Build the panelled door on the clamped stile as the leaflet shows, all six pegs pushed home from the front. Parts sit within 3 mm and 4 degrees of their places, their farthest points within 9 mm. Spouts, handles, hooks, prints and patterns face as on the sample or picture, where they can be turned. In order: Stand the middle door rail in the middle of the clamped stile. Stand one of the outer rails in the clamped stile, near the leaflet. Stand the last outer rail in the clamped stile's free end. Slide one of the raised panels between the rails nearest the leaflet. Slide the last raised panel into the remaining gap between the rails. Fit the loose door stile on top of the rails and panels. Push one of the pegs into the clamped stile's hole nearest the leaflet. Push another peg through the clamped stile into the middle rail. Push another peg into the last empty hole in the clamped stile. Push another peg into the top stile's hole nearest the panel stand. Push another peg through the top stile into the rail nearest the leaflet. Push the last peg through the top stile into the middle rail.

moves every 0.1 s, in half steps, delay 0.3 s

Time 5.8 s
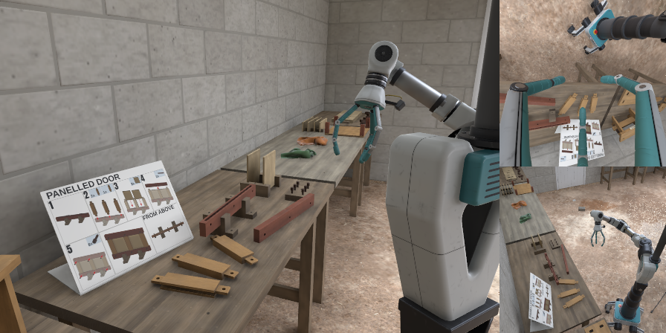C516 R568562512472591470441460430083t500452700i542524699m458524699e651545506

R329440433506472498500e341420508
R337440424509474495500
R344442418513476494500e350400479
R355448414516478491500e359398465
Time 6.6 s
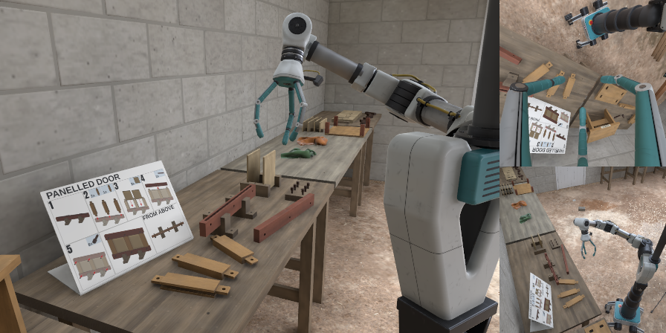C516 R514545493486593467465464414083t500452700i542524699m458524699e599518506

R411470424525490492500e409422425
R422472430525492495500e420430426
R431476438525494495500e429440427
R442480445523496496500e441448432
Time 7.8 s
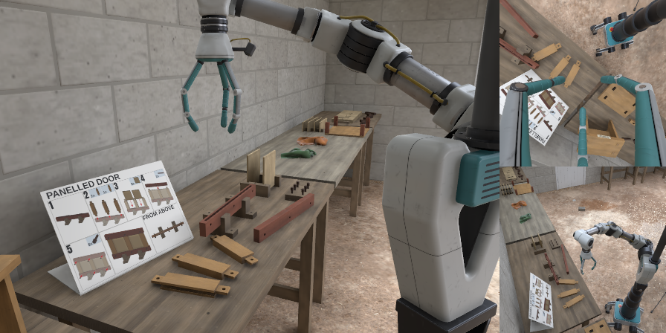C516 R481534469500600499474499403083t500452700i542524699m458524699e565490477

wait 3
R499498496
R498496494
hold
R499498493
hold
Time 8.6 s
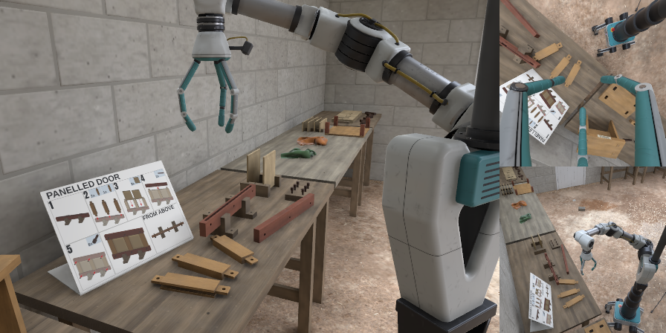C516 R480534468500600500474500403083t500452700i542524699m458524699e564489476

hold
hold
hold
R499502496
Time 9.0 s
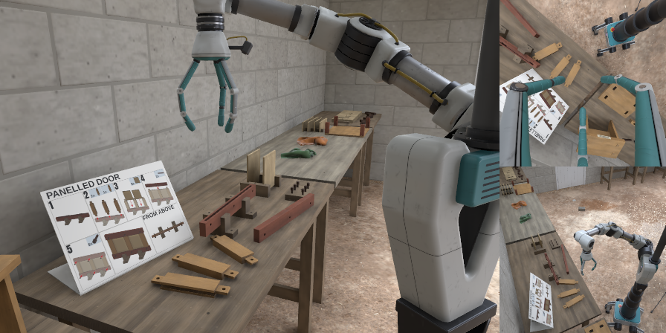C516 R480534468500600500474500403083t500452700i542524699m458524699e564489476

R497510497e498512501
R499520498e497524503
R499532498e498536504
R499540498e497546505
R499550496e497552508
R499558496e498558513
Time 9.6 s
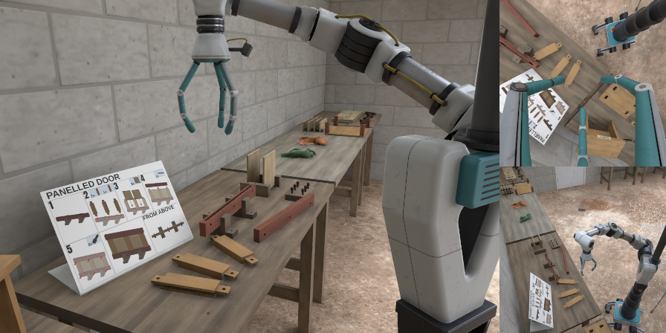C516 R480535468500600500474500403083t500452700i542524699m458524699e564491476

R499564496e497562515
R499562498e496562517
R499556498e496558514
R499554498e496558514
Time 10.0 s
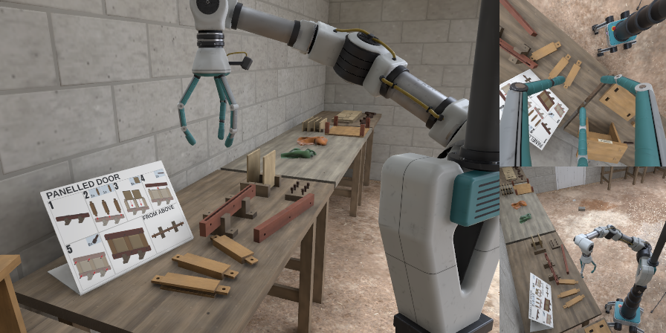C516 R480543468500600500474500403083t500452700i542524699m458524699e564498478

R500554497e495558515
R500554497e495558515
R499554498e493560517
R497556497e493560517
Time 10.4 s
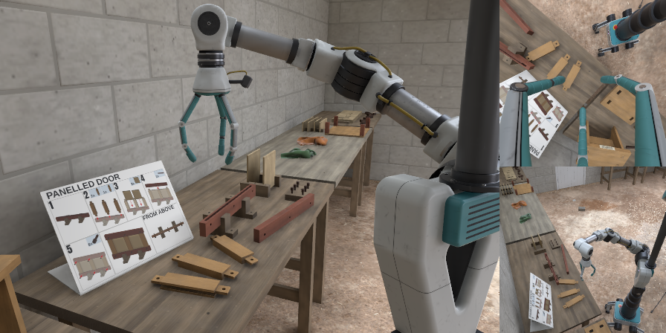C516 R480554468500600500474500403083t500452700i542524699m458524699e564510481

R499558498e493562519
R499560498499500498500e493564522
R499552498e493556519
R499548498e492552518
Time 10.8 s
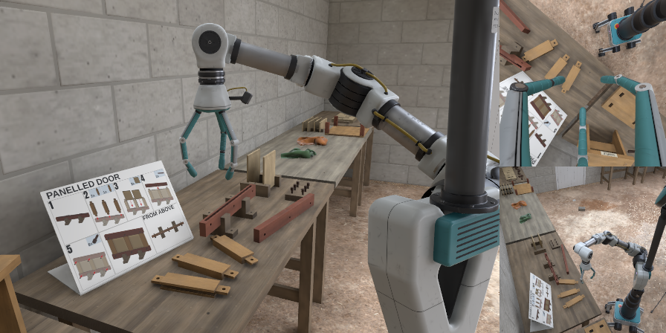C516 R479564468500600500474500403083t500452700i542524699m458524699e563519484

R499548496e493552519
R499544496e494550518
R499548498e493554519
R499552498e491560523
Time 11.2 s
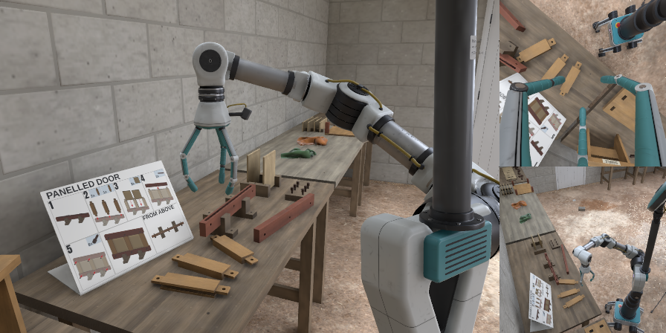C516 R479573468501600499474499403083t500452700i542524699m458524699e562528487

R500558497e492564528
R499560496e488568529
R499556496e489564528
R499560496e488566529
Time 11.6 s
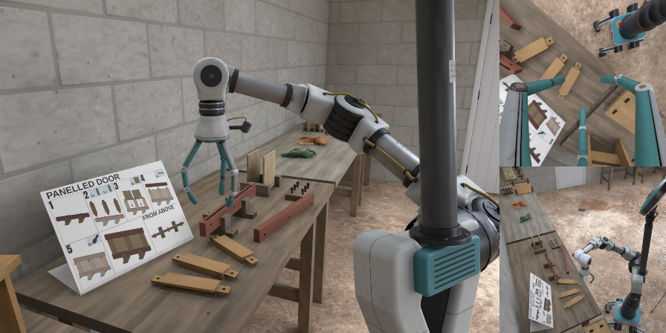C516 R479580469501600499474499403083t500452700i542524699m458524699e561534489

R499558498e488564529
R500558497e486566530
R500556497e488566532
R500558497e488566532
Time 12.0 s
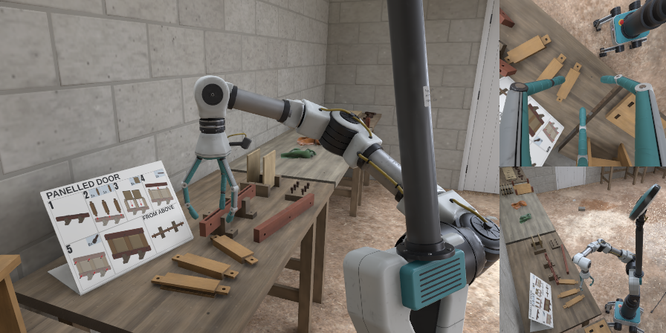C516 R479591468501600499474499403083t500452700i542524699m458524699e560547495

R500558497e486566533
R499552496e488560529
R500550494e487558527
R500552494e485562529
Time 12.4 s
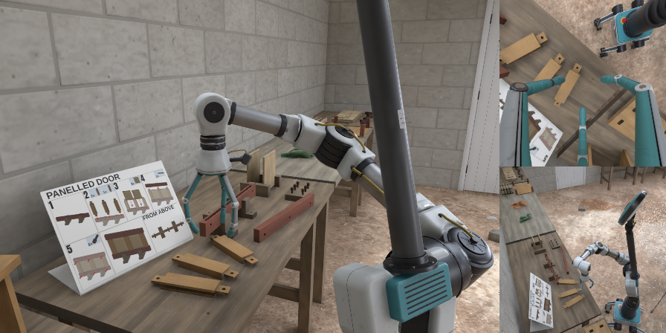C516 R479599469501600499474499403083t500452700i542524699m458524699e558554499

R500554494e484564530
R500548494e484562530
R502540493e484556524
R502530493501500502500e489544520
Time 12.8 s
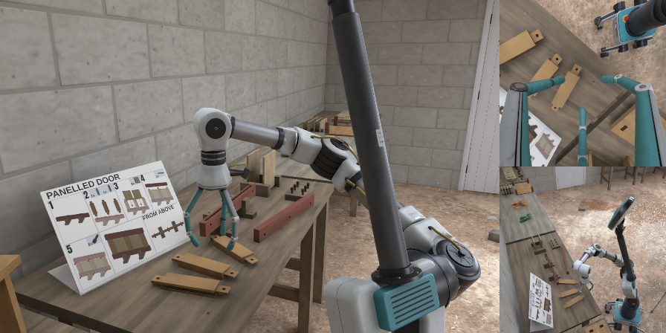C516 R479608468501600499474499403083t500452700i542524699m458524699e556563503

R502522493e492536518
hold
R502502493
hold
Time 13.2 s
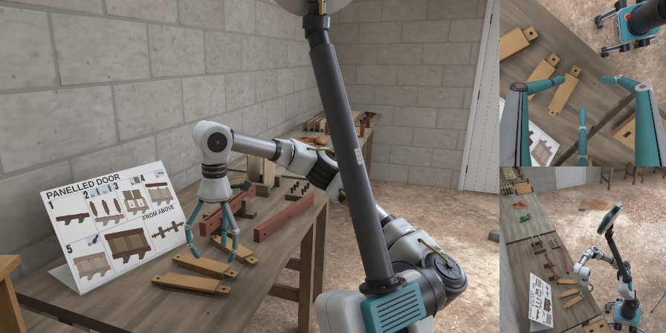C516 R480616468500600499474499403083t500452700i542524699m458524699e554573508

hold
hold
hold
hold
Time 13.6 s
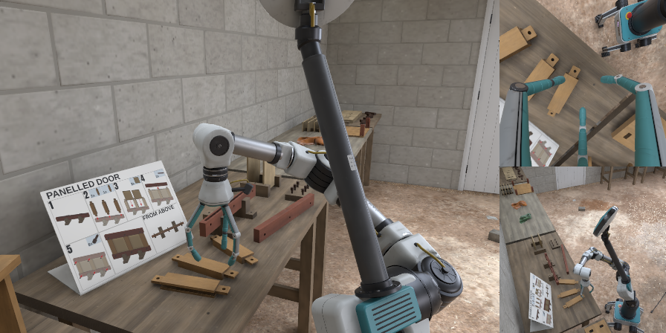C516 R480617467500600500474500403083t500452700i542524699m458524699e553574508

Rt500494500i505503500m495503500
Rt500489500i510506500m491506500
Rt500485500i513508500m487508500
Rt500484500i514508500m486508500
Rt500483500i514508500m485508500
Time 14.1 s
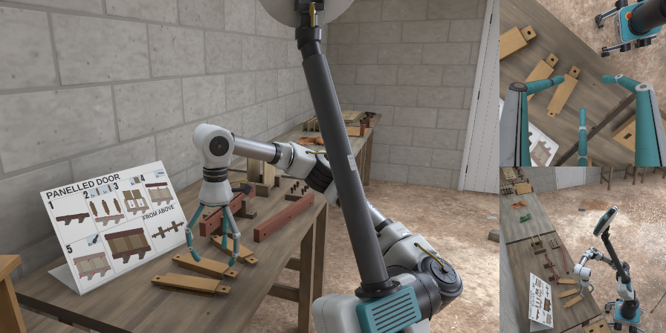C516 R480617467500600500474500403090t500449700i544526699m456526699e553574508

Rt500483500i515508500m485508500
Rt500484500i515509500m485509500
Rt500484500i515509500m485509500
Rt500486500i513508500m487507500
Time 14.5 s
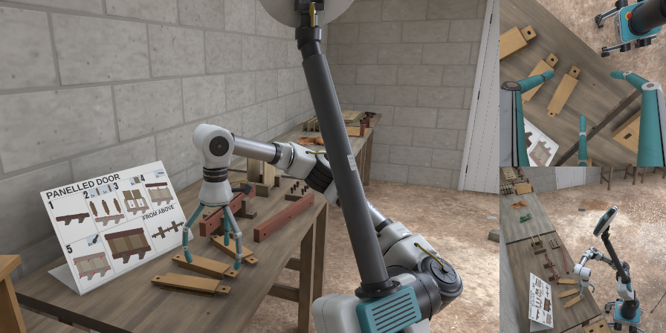C516 R480617467500600500474500403133t500426700i563536700m437536700e553574508

hold
hold
hold
R494504500t500505500i495497500m505498500e500500500
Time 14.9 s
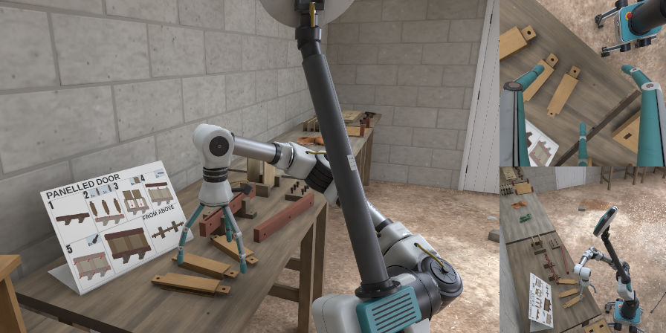C516 R480617467500600500474500403175t500405700i583548700m418547700e553574508

R484512503t500511500i490494500m510495500e500492494
R469526510t500510499i491494499m509495499e495498494
R452540518t500510499i491495499m509495499
R434554525t500511500i490494500m510494500
R420566529t500512500i489494500m511494500
R415568531503500500500t500512500i489494500m511494500
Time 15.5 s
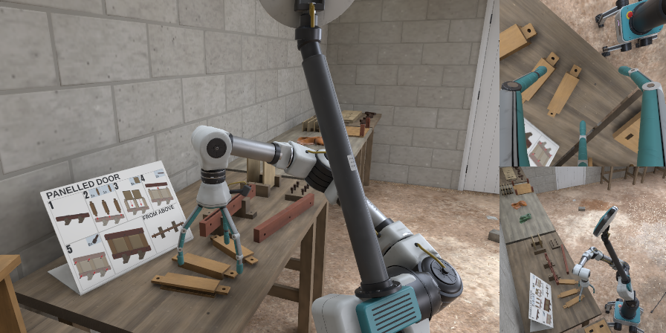C516 R477620469500600500474500403156t500415700i573542700m427542700e553573507

R423566530t500511500i490494500m510494500
R436554524t500512500i489494500m511494500
R452540518t500512500i489494500m511494500
R469524510t500512500i489494500m510494500
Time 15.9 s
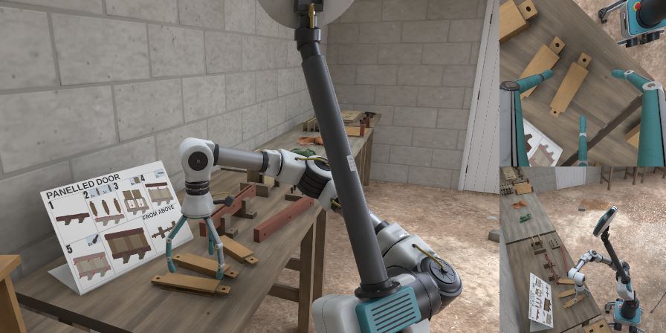C516 R466628473500600499474500403128t500429700i561535699m439535699e547578505

R483512504t500501500i499499500m501499500
Rt500511499i486492499m514492499
Rt500503500i498499500m502499500
Rt500505500i497498500m503498500
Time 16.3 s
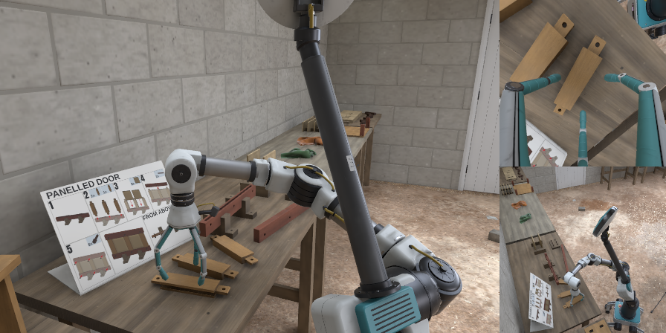C516 R458636477501600500474500403096t500445700i547527699m453528699e541582502

hold
hold
hold
hold
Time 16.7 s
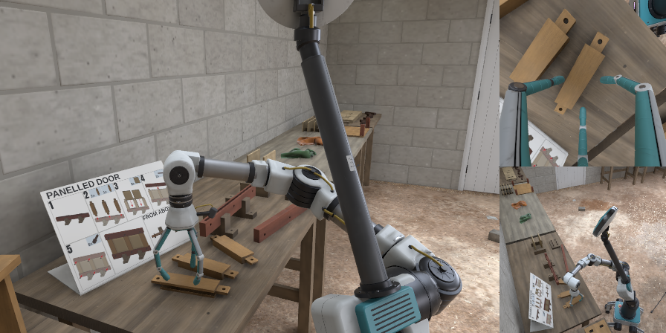C516 R456637477500600501474501403083t500452699i541524699m458524699e540583502

hold
R506510500
R508522503
R508538503
R508548503497500500500
R506546500
R503538500
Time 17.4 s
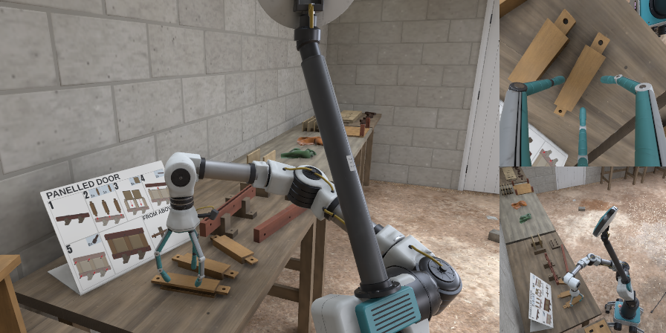C516 R457640478500600501474501403083t500452699i541524699m458524699e541584504

R502522499
R500510497
hold
R500500497t500503500i498499500m502499500
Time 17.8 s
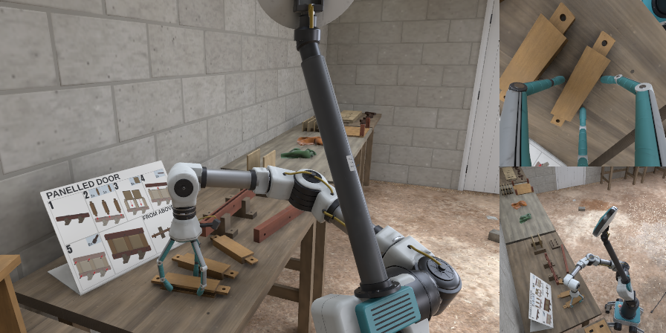C516 R458646478500600499474499403083t500452699i541524699m458524699e542587506

Rt500508500i493496500m507496500
Rt500512500i490494500m510494500
Rt500512500i490494500m510494500
Rt500499500i490494500m510494500
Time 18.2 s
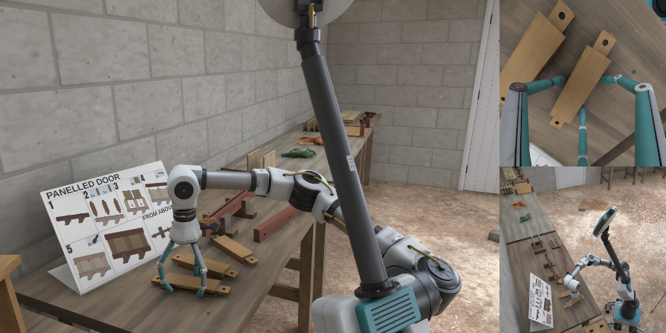C516 R458647478500600499474499403080t500454699i540523699m460524699e542588507

Ri490494500m510494500
Ri490493500m510493500
Rt500518497i486491496m514491496
Rt500534492i471482488m529482488
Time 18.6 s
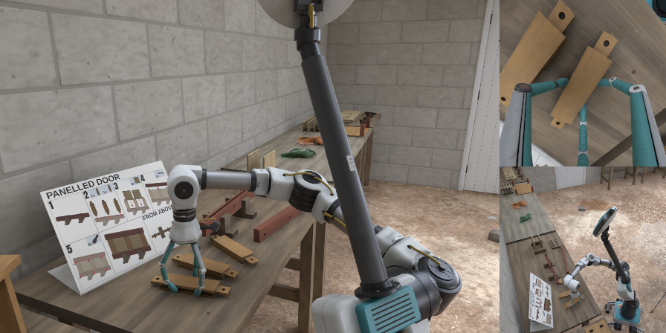C516 R458647478500600499474499403058t500458700i527517700m473517700e542588507

Rt500545486i460475479m540475479
Ri467473482m533473482
Rt500546486i472471483m528471483
Rt500545487i475471484m525471484
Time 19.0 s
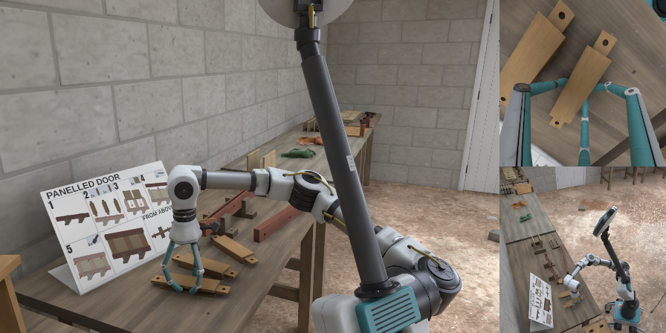C516 R458647478500600499474499403037t500462698i508517695m492517695e542588507

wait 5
R502496499
hold
hold
R502484499
R500470500501500502500
R503448503503500503500
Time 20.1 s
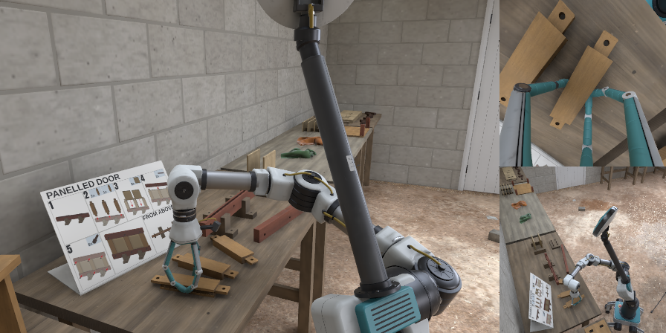C516 R458647478500600499474499403036t500463698i504517695m495517695e542588507

R508432509504502507500
R518420527507502518500
R528414545509502526500
R537414561514504535500
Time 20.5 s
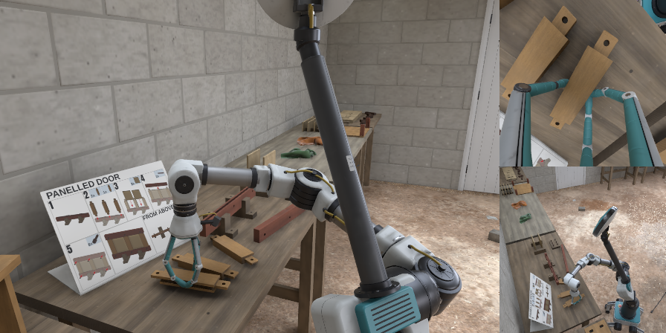C516 R458642479499600500474500403035t500464698i504517695m496517695e542586506

R542414570515504539500
R543416574515504542500
R544418576517504544500
R545420577517504544500
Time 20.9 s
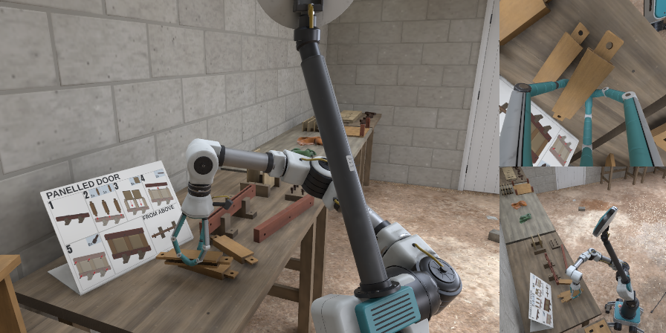C516 R462629487484599506472502404035t500464698i504518695m496517695e552579511

R544422578517504544500i477469483
R542424580517504544500
R538432584517504544500
R536440588517504544500
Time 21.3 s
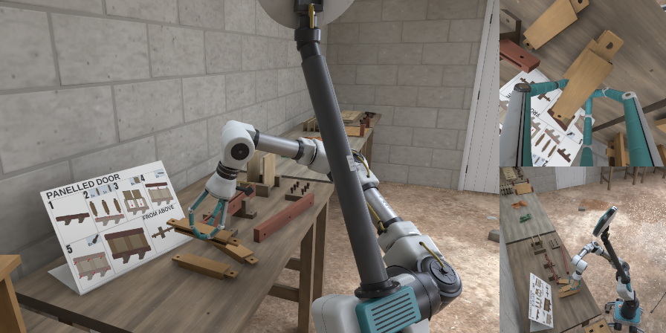C516 R468614502458589517469503405035t500464698i504518695m496517695e577574521

R534450595517504544500
R531460603517502544500m524472484e616550537
R529468610517502544500
R525478615515502545500
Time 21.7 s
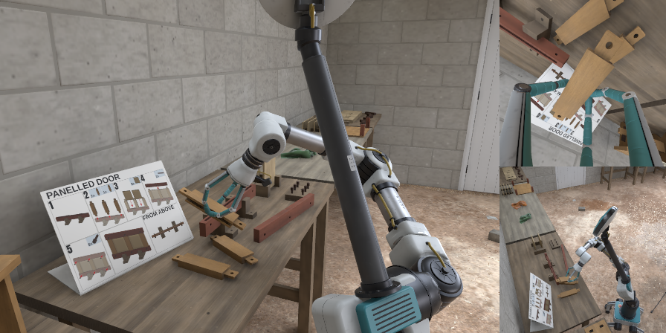C516 R472604515441577525466504406035t500464698i504518695m496517695e592576526

R524488622515502545500
R520496628515502545500
R519500629515502545500
R517502630515502545500e576594511
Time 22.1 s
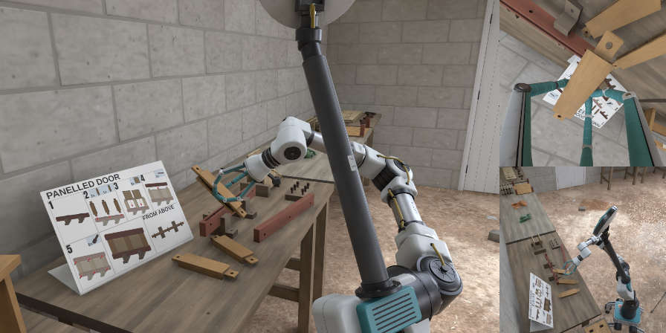C516 R476598536422554532464504407035t500464698i504518695m496517695e614588532

R516504632515504545500e566588506
R516504629515504545500e555584503
R515506624514502541500i477468483m524473484e539580503
R513506610513502536500e524572503
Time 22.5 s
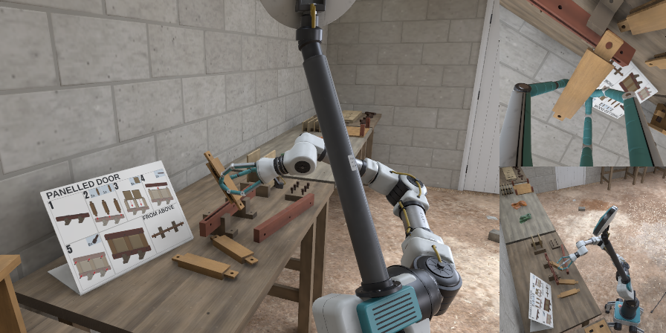C516 R478597558412530536463502407035t500464698i504518695m496517695e627602534

R510502592512502532500e515560503
R508500567508502525500
R504498544507502518500
R501498526
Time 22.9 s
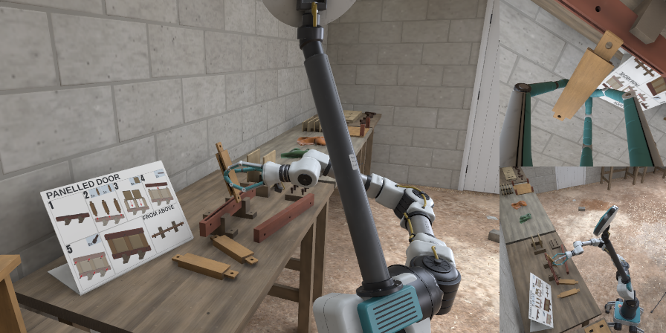C516 R480597576408511538462501408035t500464698i504518695m496517695e631611535

hold
R500498500500500503500
hold
Ri477467483m524474485
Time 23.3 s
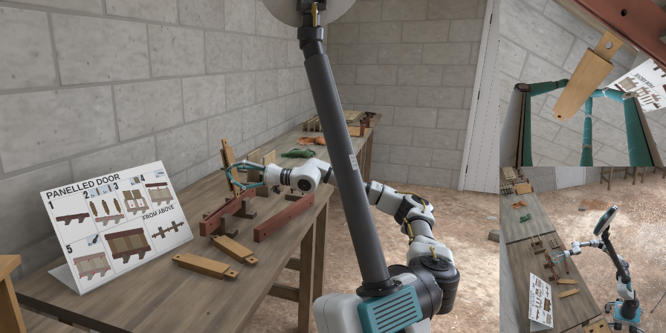C516 R481596585408500539461500408035t500464698i504518695m496517695e632617535

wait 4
R497498490
hold
Ri478466482
hold
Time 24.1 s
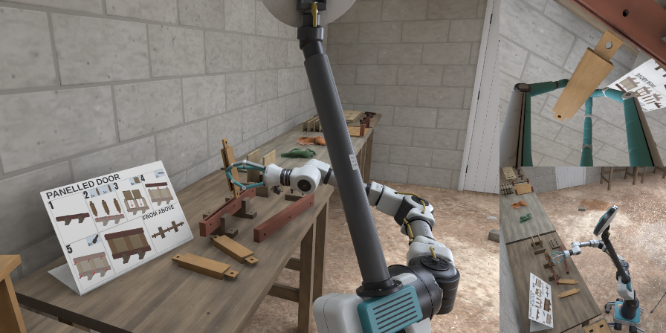C516 R482596585408500539461500408035t500464698i504518695m497517695e632617535

R498496494
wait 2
R498498494503500503500
R498498494505500509500
R498502494507500515500
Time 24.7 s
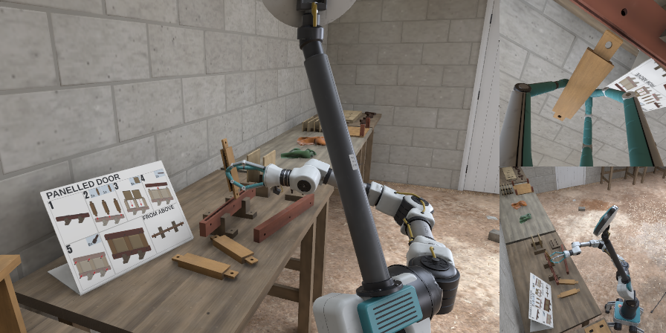C516 R481596584408500539461500408035t500464698i504517695m497517695e632617535

R496504495510502521500
R496506495511502522500i478465483m524475485
R496506495512502524500
R497504497511500519500
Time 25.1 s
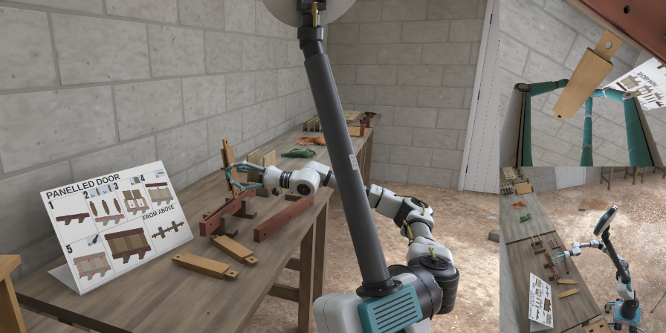C516 R481596584408493539461500408035t500464698i504517695m497517695e632622535

R499502498509500516500
hold
hold
hold
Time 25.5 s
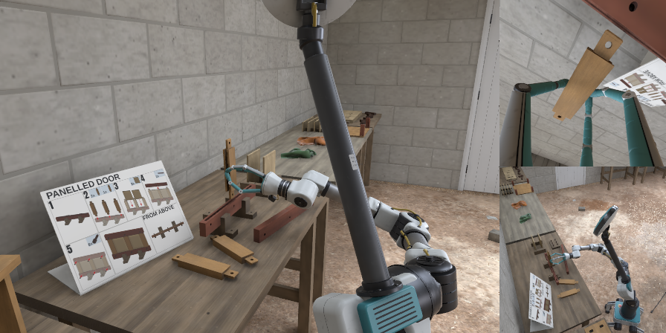C516 R481597584410481539460501408035t500464698i504517695m497517695e630632535

hold
hold
hold
Ri478464482m524476485
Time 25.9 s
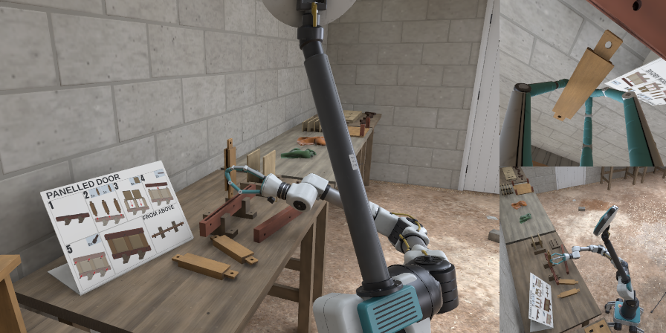C516 R481597584410478539460501408035t500464698i504517695m497517695e629636535

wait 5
R500496497
hold
hold
hold
R499504496
R500510494500502500500
R500514494m524477486
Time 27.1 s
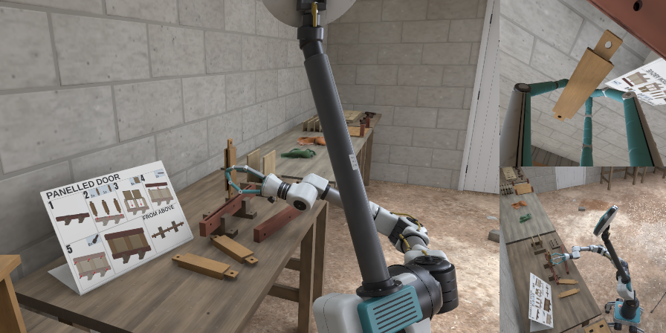C516 R481596585410478539460501408035t500464698i504517695m497517695e629636535

R498516494
R499514496
R499516496
R497520497
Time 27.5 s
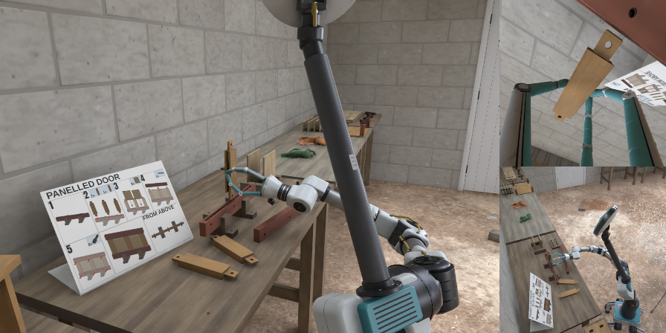C516 R481599585411478539459501409035t500464698i504517695m497517695e629639534

R496522498499500498500
R494532500
R494540502
R494548502e506508498
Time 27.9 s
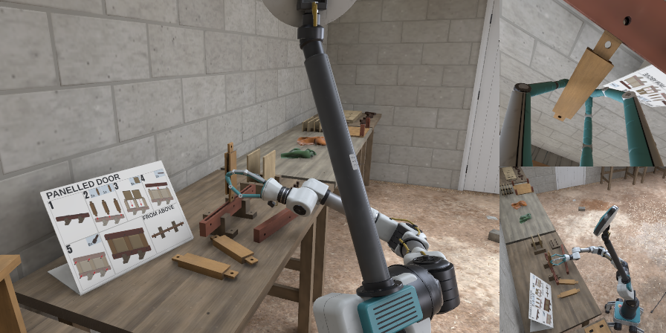C516 R481600585411477539459501409035t500464698i504517695m497517695e629641534

R494552502i479463481m524478486e507510496
R496550501e506514495
R497550500
R497552503
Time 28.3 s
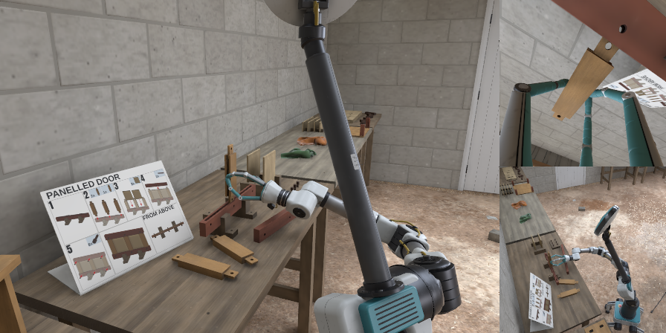C516 R481603585411477539460502409035t500464698i503517695m496517695e629642534

R494552502
R494550502493500495500
R494546502
R495544504i476471484m524471483
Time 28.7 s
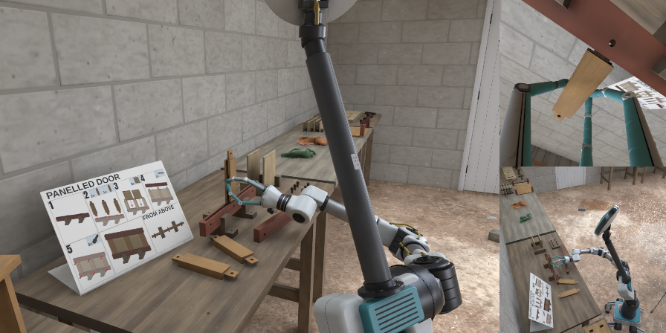C516 R481608585411477539460502409035t500464698i503517695m496517695e629645533

R494544505
hold
hold
hold
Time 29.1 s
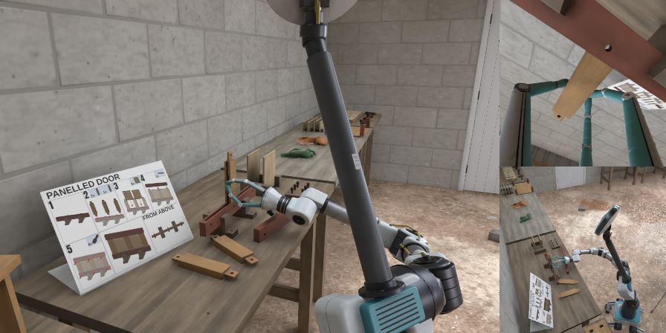C516 R481609585411476539460502408035t500464698i501517694m494517695e629646533

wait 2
R496526501495500497500
R497516500496500498500t500534492i482483489m523480488
R500508497497500500500t500512498i495492497m508492497
R502500496497500500500t500499500i501500500m499500500
R500498494t500498500i501500500m499500500
